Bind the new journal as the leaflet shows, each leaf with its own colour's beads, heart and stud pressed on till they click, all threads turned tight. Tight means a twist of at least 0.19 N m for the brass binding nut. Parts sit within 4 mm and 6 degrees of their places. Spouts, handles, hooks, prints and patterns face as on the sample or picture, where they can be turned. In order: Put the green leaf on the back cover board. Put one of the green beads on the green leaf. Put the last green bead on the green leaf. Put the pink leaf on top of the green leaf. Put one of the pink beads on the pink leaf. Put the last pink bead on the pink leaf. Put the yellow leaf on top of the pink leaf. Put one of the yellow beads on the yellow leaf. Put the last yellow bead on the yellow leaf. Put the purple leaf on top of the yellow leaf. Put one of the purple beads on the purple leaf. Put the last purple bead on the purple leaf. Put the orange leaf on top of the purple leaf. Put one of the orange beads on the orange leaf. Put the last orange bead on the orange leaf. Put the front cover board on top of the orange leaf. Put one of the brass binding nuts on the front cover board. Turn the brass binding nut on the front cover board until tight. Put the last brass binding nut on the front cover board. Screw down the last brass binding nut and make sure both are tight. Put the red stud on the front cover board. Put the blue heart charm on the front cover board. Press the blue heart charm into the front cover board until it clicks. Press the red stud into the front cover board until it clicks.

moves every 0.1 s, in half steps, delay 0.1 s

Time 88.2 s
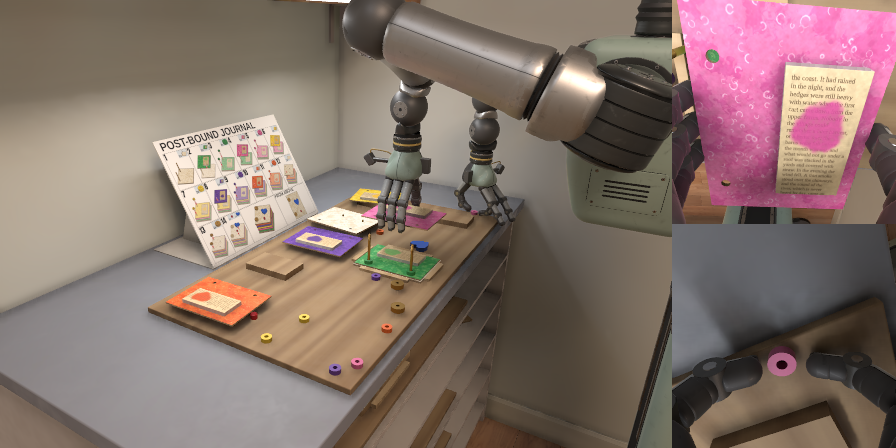C522 R596626583500600500563500422027t500477629i523602629m500522630r477602629e662523590 L537601514503600502552497585111t500566645i523437647m500438647r477438647e513503448

L494504477
L486510458
L485510453
L487508462
L492508475
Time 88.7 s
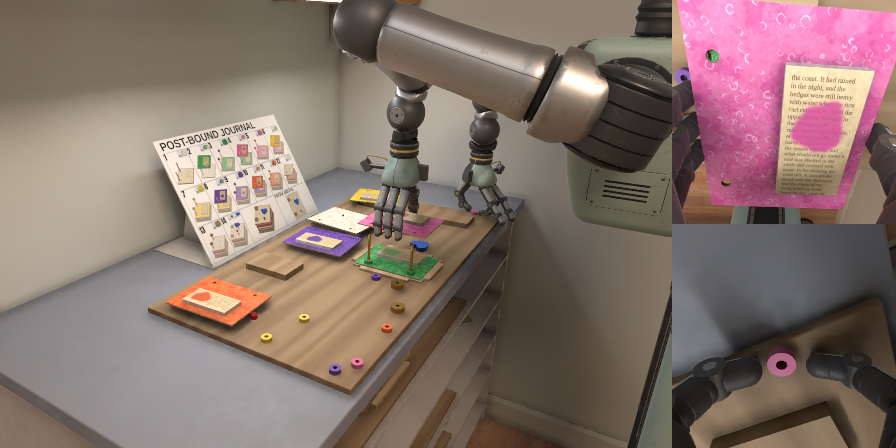C522 R596626583500600500563500422027t500477629i523602629m500522630r477602629e662523590 L534603506503600502552497585111t500566645i523437647m500438647r477438647e509504441

L496508484
L499508490499500501500
L500508494
L500510494
L499512496
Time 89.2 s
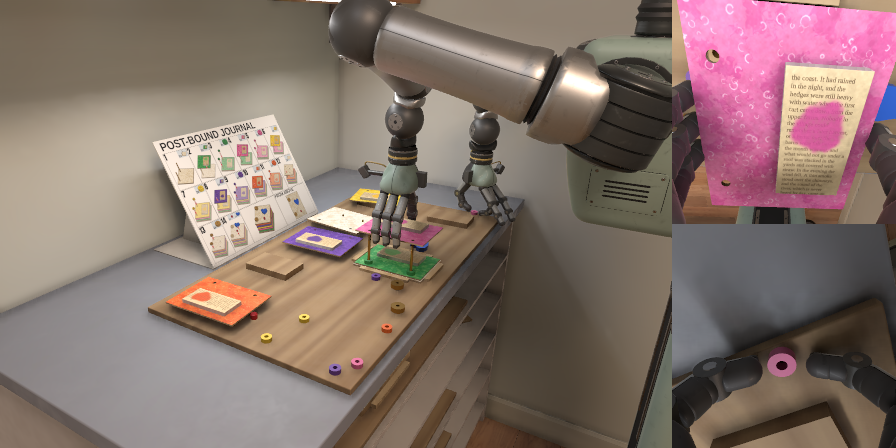C522 R596626584500600500563500422027t500477629i523602629m500522630r477602629e662523590 L533606504502600501552498585111t500566645i523437647m500438647r477438647e508505440

L500512497
L501510499
hold
hold
L501500496
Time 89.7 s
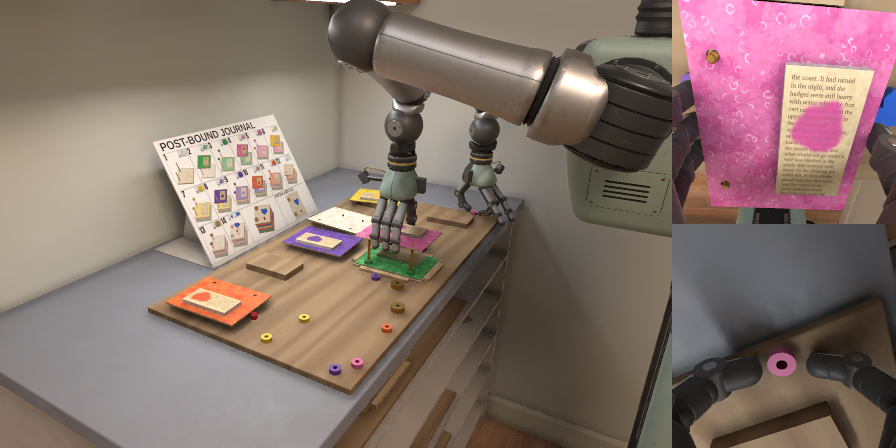C522 R596626583500600500563500422027t500477629i523602629m500522630r477602629e662523590 L533608504502600501552498585111t500566645i523437647m500438647r477438647e508507440

hold
L500500497
L500512497
L500526497
L500534497
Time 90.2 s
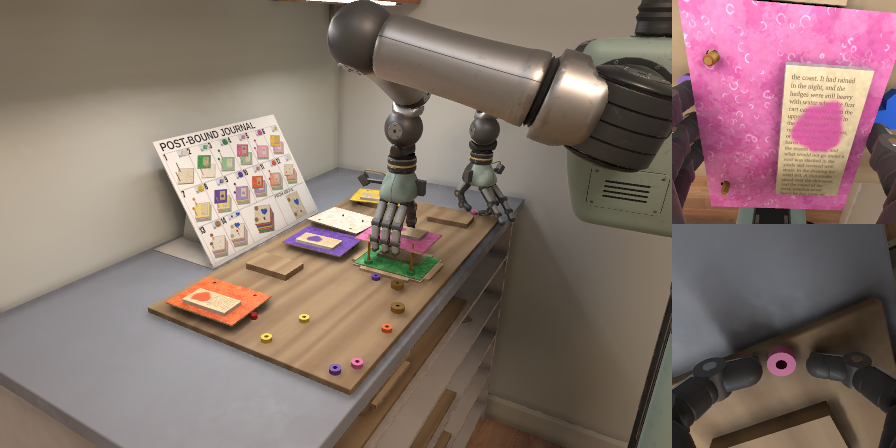C522 R596626583500600500563500422027t500477629i523602629m500522630r477602629e662523590 L533611504502600501552498585111t500566645i523437647m500438647r477438647e508509441

L500534497
L503530497
L503526497
L501520496
L500514497
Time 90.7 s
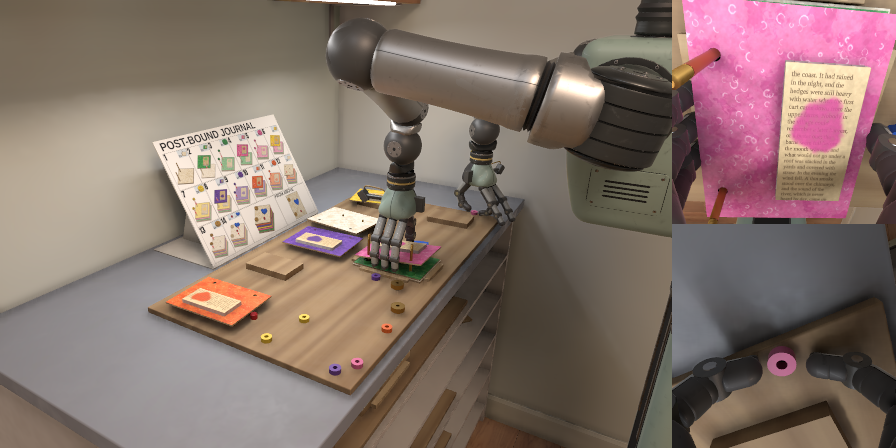C522 R596626583500600500563500422027t500477629i523602629m500522630r477602629e662523590 L533620504502600501552498585111t500566645i523437647m500438647r477438647e507514443

hold
hold
hold
R500500497t500503500m500498500 Lt500497500m500501500r500501500
R501502499500502500500t500506500m500495500 Lt500499500i500501500r500501500
R501502499 Lt500501500i500499500m500499500r500499500
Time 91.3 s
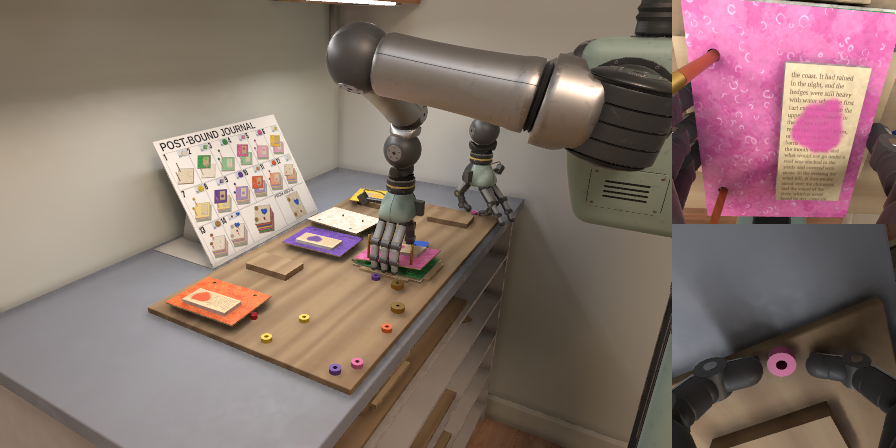C522 R596627583500600500562500422024t500479629i523602629m500520630r477602629e662523590 L533620504502600501552498585111t500566645i523437647m500437647r477438647e507514443

R501502499m500495500
Rm500495500 L501486496t500501500i500499500m500499500r500499500
Rt500502500 L500470497t500501500i500498500m500499500r500498500
Rt500498500m500499500 L501450499t500503500i500497500m500497500r500497500
Rt500499499i500498502m500499499r500497503 L501434499t500504500i500496500m500496500r500496500
